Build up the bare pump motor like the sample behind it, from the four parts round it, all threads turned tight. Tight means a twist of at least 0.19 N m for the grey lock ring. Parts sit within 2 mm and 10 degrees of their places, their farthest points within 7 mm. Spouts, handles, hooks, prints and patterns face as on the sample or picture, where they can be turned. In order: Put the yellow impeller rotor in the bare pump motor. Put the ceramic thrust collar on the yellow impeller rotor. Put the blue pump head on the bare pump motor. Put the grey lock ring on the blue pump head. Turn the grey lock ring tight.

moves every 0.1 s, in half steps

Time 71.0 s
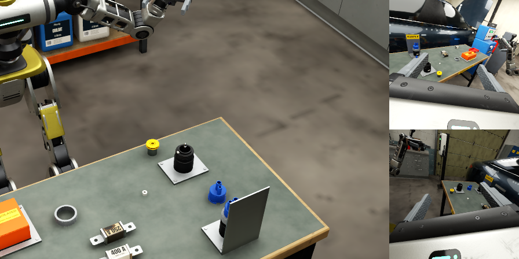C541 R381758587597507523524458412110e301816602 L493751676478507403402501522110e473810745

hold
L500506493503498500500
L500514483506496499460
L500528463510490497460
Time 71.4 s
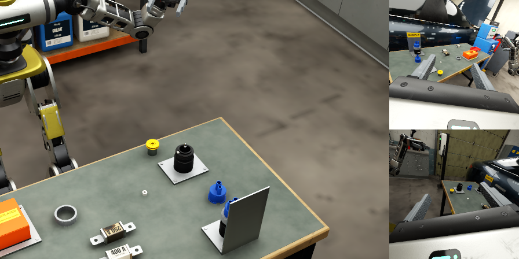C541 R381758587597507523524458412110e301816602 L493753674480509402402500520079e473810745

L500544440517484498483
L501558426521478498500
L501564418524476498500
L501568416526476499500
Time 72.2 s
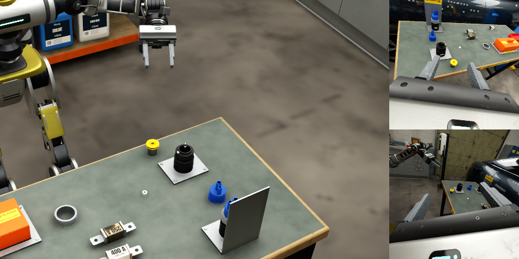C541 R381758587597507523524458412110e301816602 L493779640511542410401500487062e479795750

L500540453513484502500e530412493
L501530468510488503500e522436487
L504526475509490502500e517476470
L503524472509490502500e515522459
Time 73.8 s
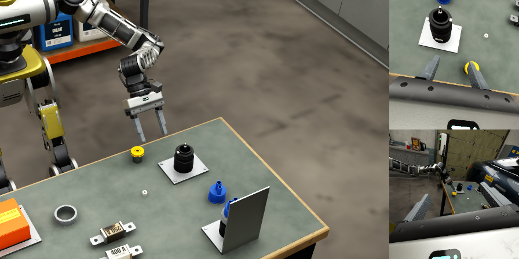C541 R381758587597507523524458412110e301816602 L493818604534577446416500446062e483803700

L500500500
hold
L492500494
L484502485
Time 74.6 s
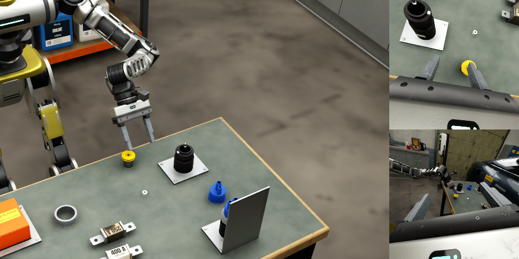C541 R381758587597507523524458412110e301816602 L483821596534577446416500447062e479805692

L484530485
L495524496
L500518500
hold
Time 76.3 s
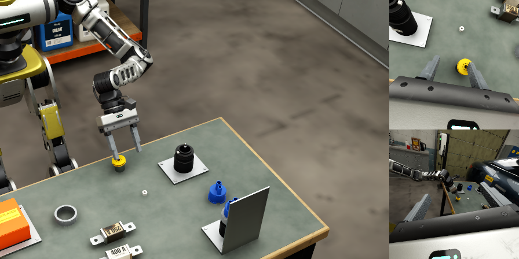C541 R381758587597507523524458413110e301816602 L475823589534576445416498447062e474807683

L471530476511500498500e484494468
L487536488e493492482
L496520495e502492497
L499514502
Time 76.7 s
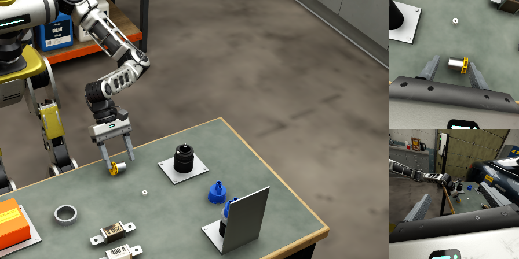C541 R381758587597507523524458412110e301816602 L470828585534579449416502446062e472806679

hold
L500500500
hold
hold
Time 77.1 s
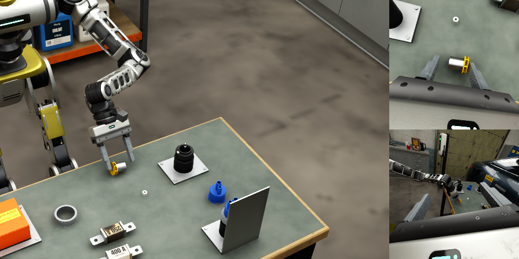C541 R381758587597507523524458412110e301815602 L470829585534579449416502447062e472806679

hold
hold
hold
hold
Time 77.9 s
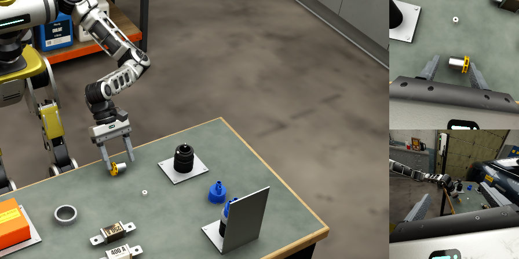C541 R381758587597507523524458412110e301816602 L470829585534579449415502447062e472806679

L496490505
L493476510
L487452520
L481438528501502498500
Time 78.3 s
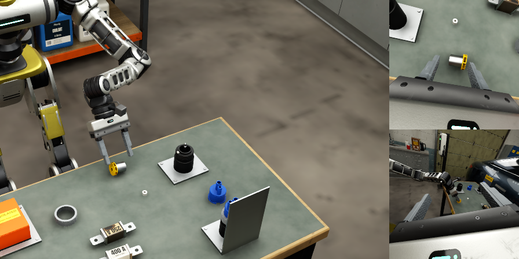C541 R381758587597507523524458412110e301816602 L468823587534579448415502447062e473804679

L474448531507510498500
L470468530514520498500e516472502
L472484527517526498500e521466506
L476494525518528496492e518468503
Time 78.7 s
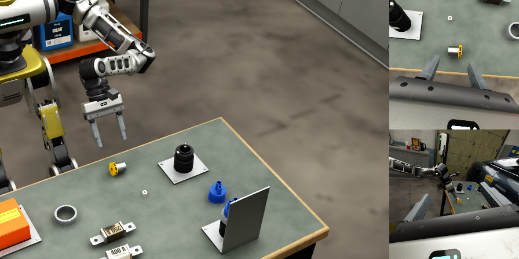C541 R381758587597507523524458412110e301815602 L463815594529582451409508459062e477798680

L476498522520530497500e510480500
L479498522520530497500
L479500522518530496500
L478500523518530496500
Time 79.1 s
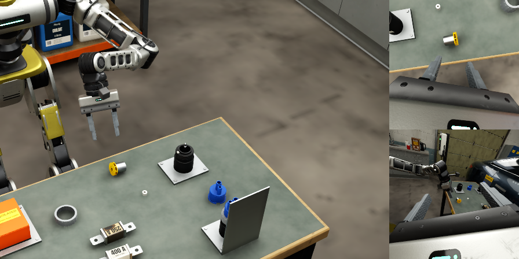C541 R381758587597507523524458412110e301816602 L458815599521588457403515482054e479795680

L478500523520530497500
L478500523521530496500
L478502523521530496500e504480495
L478500523518530496500e508468496
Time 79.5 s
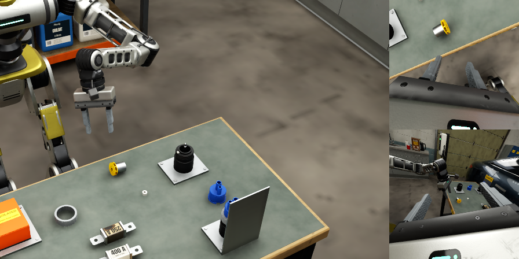C541 R381758587597507523524458412110e301815602 L453815604515593467402519507054e479791679

L479500524518528496500e510464497
L479502524520528497500e508464496
L479502524520530497500e505462494
L479502524518530496500e505464496
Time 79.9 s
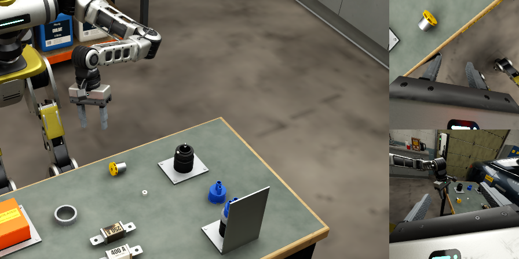C541 R381758587597507523524458412110e301816602 L448815609512597477407519531054e481783678

L479500524518530496500e500464490
L479500524520528497500e498464489
L479500524520528497500e499468492
L479502524520530497500e497464490
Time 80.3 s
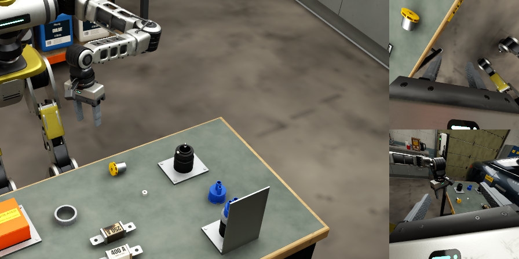C541 R381758587597507523524458412110e301815602 L443815615511599489417515554054e481776676

L479502524518530496500e496464489
L480500523518530496500e494468488
Re499498502 L481500526520530497500e491468486
L482502524521528496500e488468483
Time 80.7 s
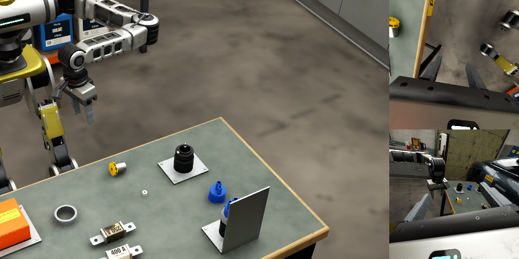C541 R381758587597507523524458412110e301815602 L439815620512599498430510571054e480768674

L483502522518526496500e488468486
L486500519515524496500e490468490
L489500514511518498500e490480490
L491500508506510499500
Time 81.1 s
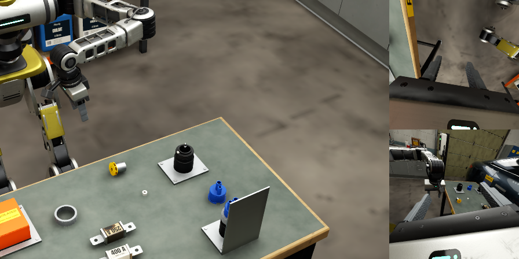C541 R381758587597507523524458412110e301815602 L436816624516598509446501584054e477762671

L496500505503504500500
hold
hold
B501500500
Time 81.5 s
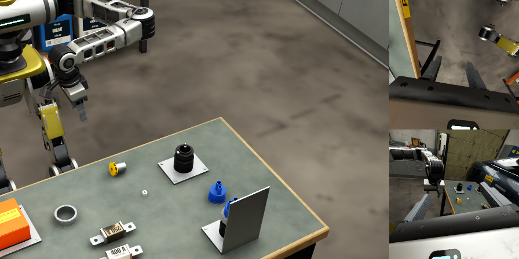C541 R381758587597507523524458412110e301815602 L435816625516598510448500585054e477762671

B507500500
B520500500
B534500500
B546500500
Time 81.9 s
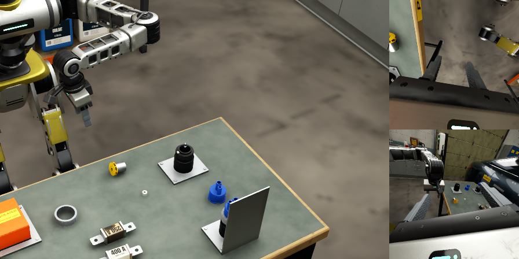C541 R387758578597507523524458412110e305815595 L441816616516598510448500585054e481762664

B554500500
L501502498 B559500500
B560500500
B557500500
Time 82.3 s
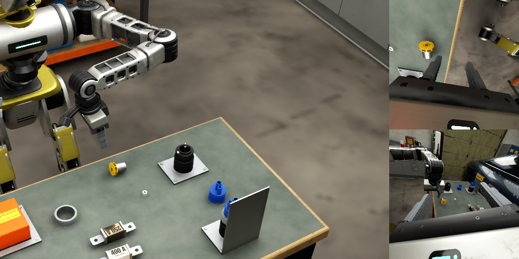C541 R401758556597507523524458412110e319815574 L455816594516598510448500585054e495762643

B550500500
B540500500
B528500500
B514500500
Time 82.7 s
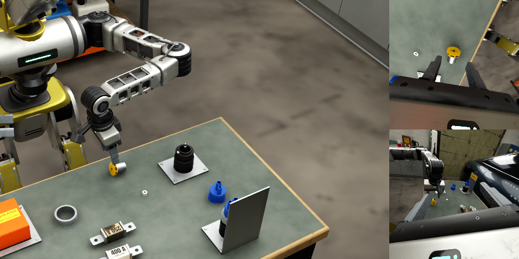C541 R410759542597507523524458412110e329815558 L464816580516598510448500585054e505762627

hold
hold
hold
hold
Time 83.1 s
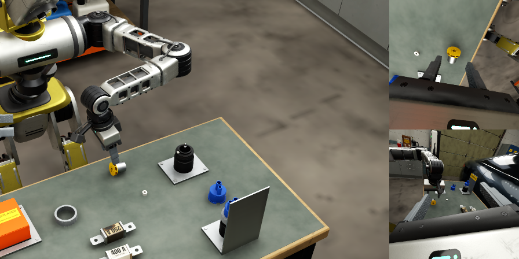C541 R409758543597507523524458412110e329815558 L463816581516598510448500585054e505762627

hold
hold
L500512500
L501526498500498500500
L501538498500496500500
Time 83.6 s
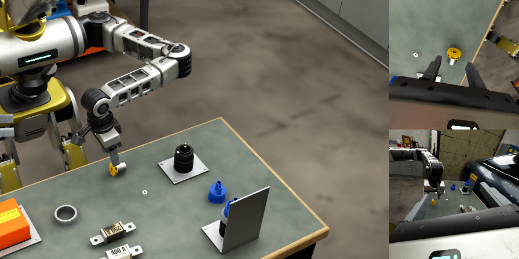C541 R409758543597507523524458412110e329815558 L463818581516598510447500585054e505763626

L501544498499496502500
L500542500
L500536500
L500530500
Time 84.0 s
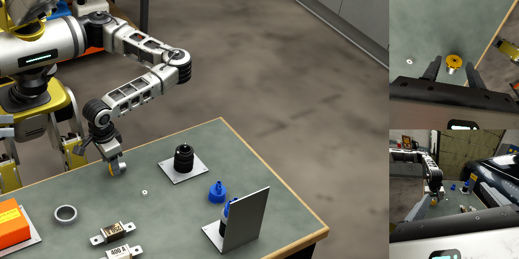C541 R409758543597507523524458412110e329815558 L464827581516598510446500584054e505768626

L500524500
L500512500
L500504500
hold
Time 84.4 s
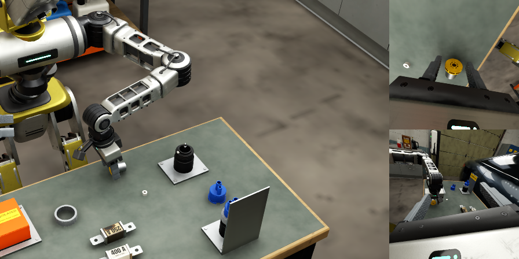C541 R409758543597507523524458412110e329815558 L464831580515598510446500584054e505770626

L500500500500500500476
hold
hold
hold
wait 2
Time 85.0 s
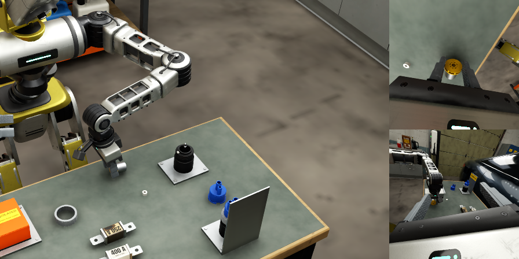C541 R409758542597507523524458412110e329815558 L464831580515598510446500584037e505770626

L503486500500498500490
L506472502496498502500
L513462502488494509500
L519458502480490513500
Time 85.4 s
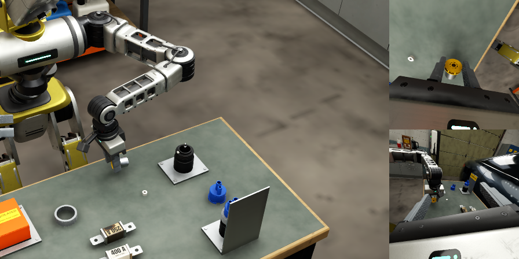C541 R409758542597507523524458412110e329815558 L465826581512599506444502583037e508768630

L526458502477486518500
L529458504473486520500
L534462505473486520500
L536464505473484520500
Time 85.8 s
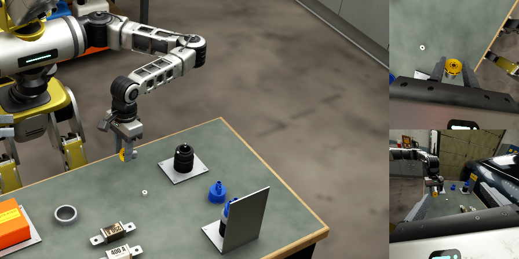C541 R409758543597507523524458412110e329815558 L473816582497599484433510574037e516767646

L538466506473484520500
L538468506473486520500
L541468505473486520500
L542468507473486520500
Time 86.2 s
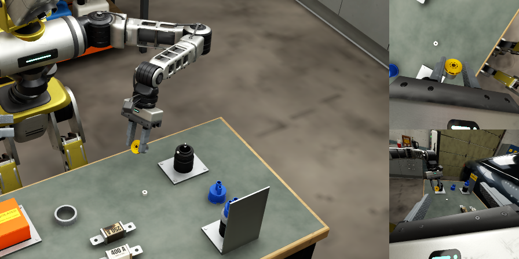C541 R409758542597507523524458412110e329815558 L481808583486592463424513563037e520769665

L542470507473486520500
L542472507473484520500
L545472506473484520500
L547472507473486520500
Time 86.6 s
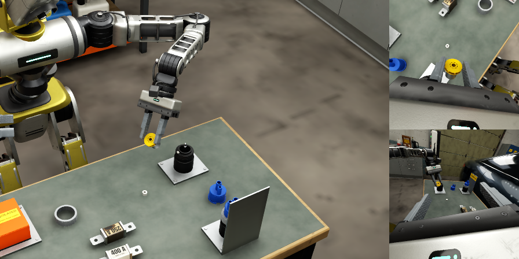C541 R409758542597507523524458412110e329815558 L491802584478579443415513551037e520771683

L548474509471486518500
L547474507471484518500
L546476509473484520500
L548478509473486520500
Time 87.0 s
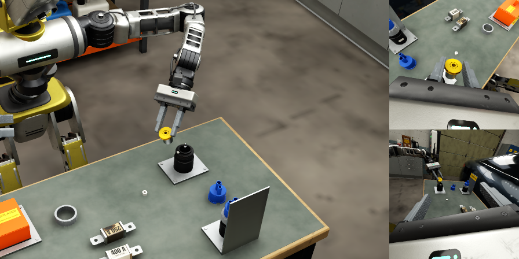C541 R409758542597507523524458412110e329815558 L501797586475562425408510538037e516771698

L550480510473486520500
L552482511473486520500
L547490510474486518500
L543500509477488518500
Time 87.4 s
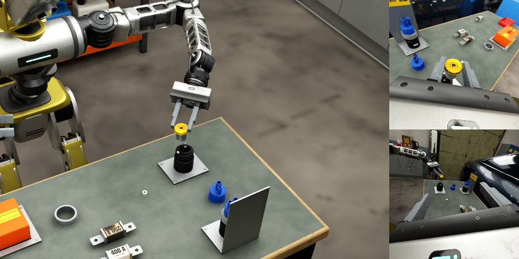C541 R409758543597507523524458412110e329815558 L512794589477542412404503527037e512770707

L528506506483490512500
L513508502490494507500
L503506500495498504500
hold
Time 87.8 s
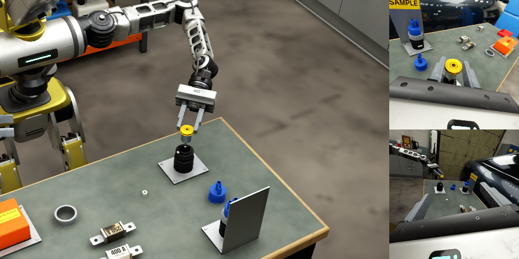C541 R409758542597507523524458412110e329815558 L515795589478534408403500523037e510770709

hold
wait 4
L499498502
hold
hold
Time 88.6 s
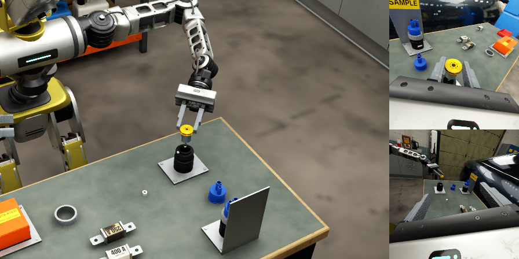C541 R409758543597507523524458412110e329815558 L515795589478534409403500523037e510770709

hold
L500510500
L500518500
L500524500
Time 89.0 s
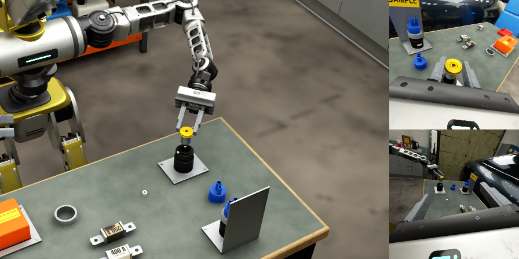C541 R409758542597507523524458412110e329815558 L515797589478534409403500523037e510770709

L500528500
L500528500
L500528500
L500536500
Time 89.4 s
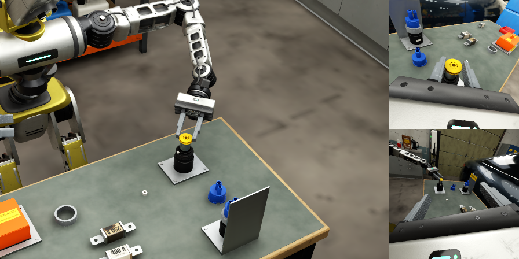C541 R409758542597507523524458412110e329815558 L515804589478534409403500523037e511770708

L500540500
L499532502
L500524500
L500516500
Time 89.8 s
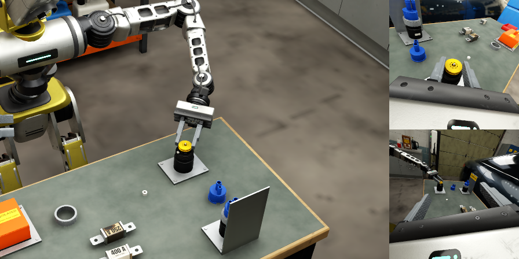C541 R409758543597507523524458412110e329815558 L515811589478534409403500523037e512771707

L500512500
hold
hold
L500502500501500498500
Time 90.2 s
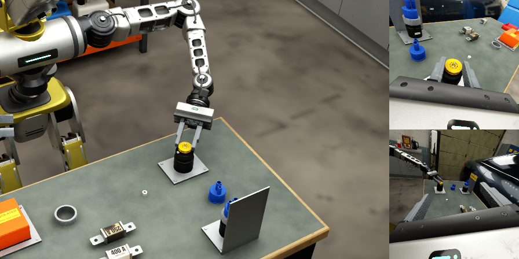C541 R409758543597507523524458412110e329815558 L515811589478534408403500523037e512772707

hold
hold
L500502500500500500518
L500500500
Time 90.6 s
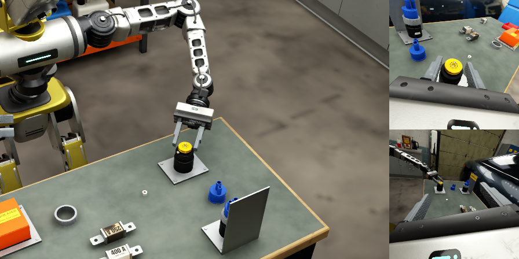C541 R409758542597507523524458412110e329815558 L515812589478534409403500523055e512772707

L500498500
L500492500
L498484499
L495476496503498500483
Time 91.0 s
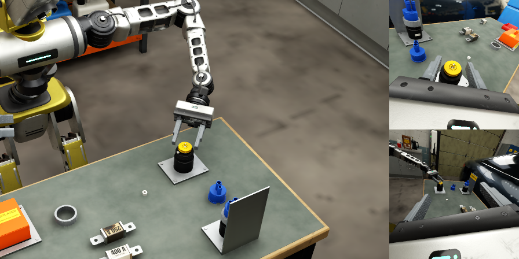C541 R409758543597507523524458412110e329815558 L515809589478534409403500523055e511771707

L490480487507494500500
L484484481510490497500
L481488478511488498500
L481492478511488498500
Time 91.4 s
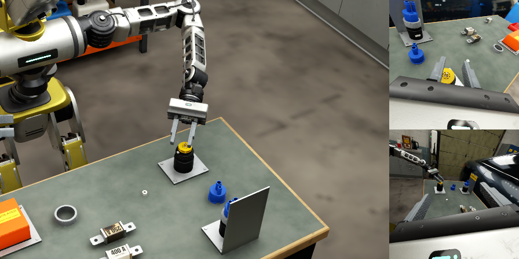C541 R409758543597507523524458412110e329815558 L511806585485541410401500516038e512771706

L482500477511486498500
L481506476513486500500
L481508476513486500500
L477512470516482499500e519506457
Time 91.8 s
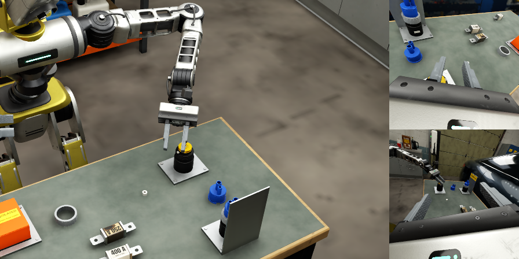C541 R409758543597507523524458412110e329815558 L507807580495550414400500506038e515773700

L469520462520476500500e523510432
L465528457523472500500e524514411
L464534458526472502500
L464534458525472504500
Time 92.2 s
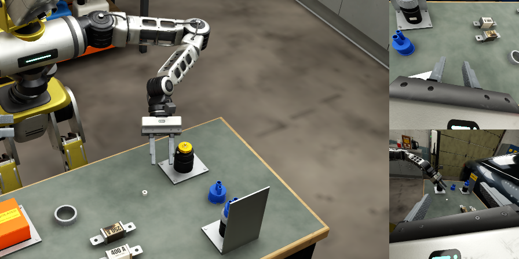C541 R409758543597507523524458412110e329815558 L499813570510565424401500487038e520776682

L463536460525470504500
L463538463524472505500
L467540468522474507500
L474536475518478506500
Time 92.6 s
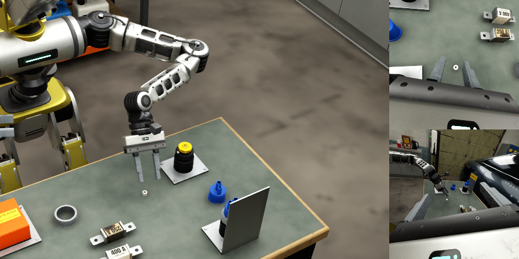C541 R409758542597507523524458412110e329815558 L491822562521577440406500467038e519780658

L484526485512486504500
L492516494506492502500
hold
hold
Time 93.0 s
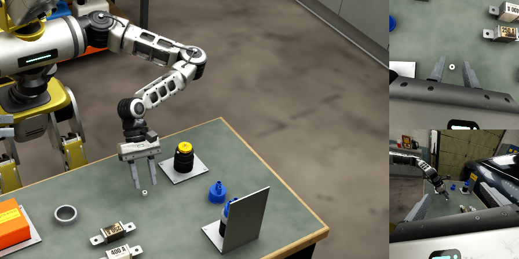C541 R409758543597507523524458412110e329815558 L489825561524580444408500461038e517782651

L500500500
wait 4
L501500498
hold
L500500500
hold
L500500500502500501500
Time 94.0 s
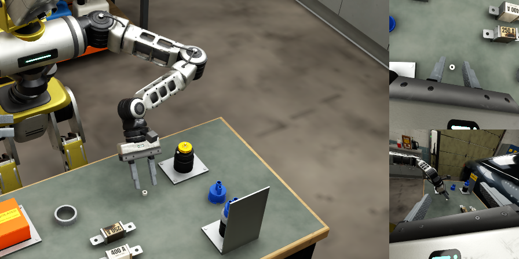C541 R409758543597507523524458412110e329815558 L489825561523580444408500462038e517782652

L500506500
L500514500
L499524502
L499530502
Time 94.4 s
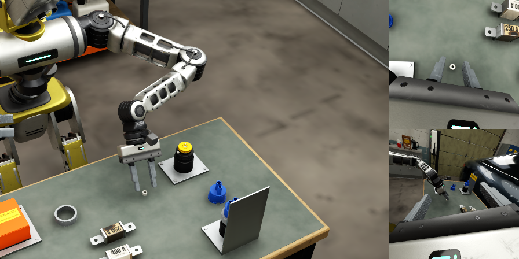C541 R409758543597507523524458412110e329815558 L489828561523580445408500462038e517783652

L499528502500502500500
L500520500
L500510500
hold
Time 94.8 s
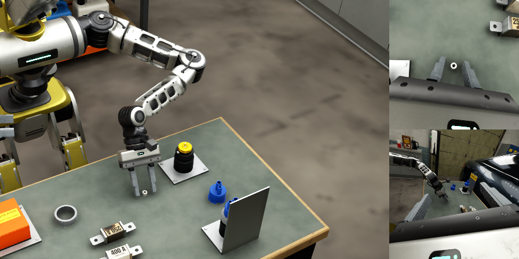C541 R409758543597507523524458412110e329815558 L489832561523580445407500462038e516785652

L500500500
hold
L500500500500500500470
hold
hold
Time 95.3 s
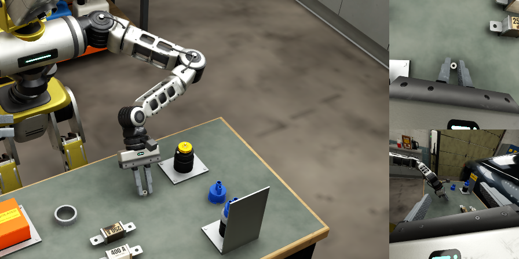C541 R409758542597507523524458412110e329815558 L489832561523580444407500462012e516785652

hold
L500498500
L503488502
L506474505500498500500
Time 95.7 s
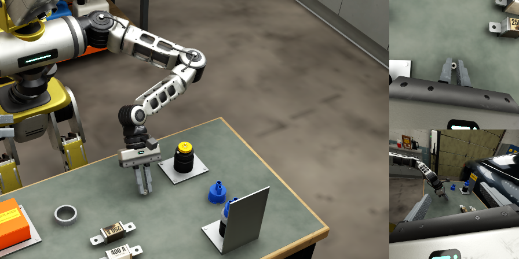C541 R409758542597507523524458412110e329815558 L490830562523580444407500462012e517785652

L518454519500492500500e508472513
L532438534500486500500e513462530
L547432547500480500500
L557434557502478501500
